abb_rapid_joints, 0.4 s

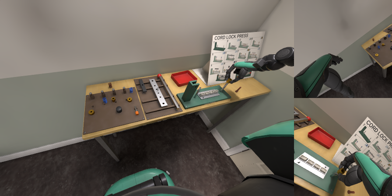R joints 60 102 -68 82 116 -40 -27, 434 -630 108, 1 1 -100, 100 -2 1, 12, tips 15 32 124, 24 59 125, 6 59 125, -10 42 57, -22 41 52. L joints 94 101 -41 129 101 -91 32, 351 349 370, 0 0 -100, -100 0 0, 96, tips 15 12 123, 21 -106 124, 4 -106 125, -13 -107 122, -28 -104 102. Torso joints 222. Base. Head -18 42. Camera 143 -26 481, 60 -23 -77, -31 -95 5
T_ROB_R: MoveAbsJ [60.4,101.6,-68.2,82.5,116.4,-40.4,-26.9], vmax, fine, tool0;
T_ROB_R: g_MoveTo 12.1;
T_ROB_R: Set_thumb [15.0,32.2,124.1];
T_ROB_R: Set_index [24.2,59.5,125.5];
T_ROB_R: Set_middle [5.6,59.1,125.2];
T_ROB_R: Set_ring [-9.7,41.9,57.3];
T_ROB_R: Set_little [-21.8,41.3,51.8];
T_ROB_L: MoveAbsJ [93.9,100.8,-41.1,129.1,100.6,-91.3,31.7], vmax, fine, tool0;
T_ROB_L: g_MoveTo 96.0;
T_ROB_L: Set_thumb [15.1,12.0,123.1];
T_ROB_L: Set_index [21.1,-105.7,124.2];
T_ROB_L: Set_middle [4.0,-106.2,125.3];
T_ROB_L: Set_ring [-12.5,-106.9,121.5];
T_ROB_L: Set_little [-28.1,-104.4,102.2];
Set_torso [221.9];
Set_base [0.0,0.0,0.0];
Set_head [-18.0,42.1];

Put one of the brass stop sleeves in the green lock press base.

T_ROB_R: MoveAbsJ [60.0,101.3,-69.2,82.4,117.0,-39.2,-27.6], vmax, fine, tool0;
T_ROB_R: g_MoveTo 0.0;
T_ROB_R: Set_thumb [15.3,39.6,122.1];
T_ROB_R: Set_index [23.2,55.5,124.4];
T_ROB_R: Set_middle [6.5,56.0,124.3];
T_ROB_R: Set_ring [-9.9,41.3,57.9];
T_ROB_R: Set_little [-21.2,40.4,52.5];
Set_base [0.2,0.0,0.0];
